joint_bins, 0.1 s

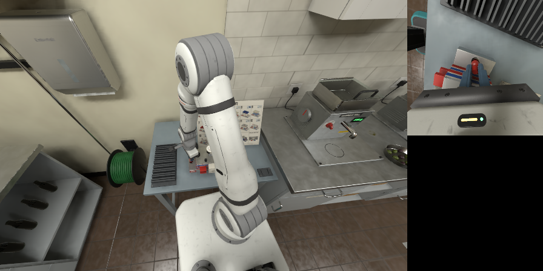R joints -17 28 135 1 17 88, 404 110 933, -1 1 -100, 95 31 0, 13. Torso joints 594. Base. Camera -2 132 1620, 62 -15 -77, -23 -97 0

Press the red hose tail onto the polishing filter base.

128 129 128 128 127 128 1 128 128 128 128
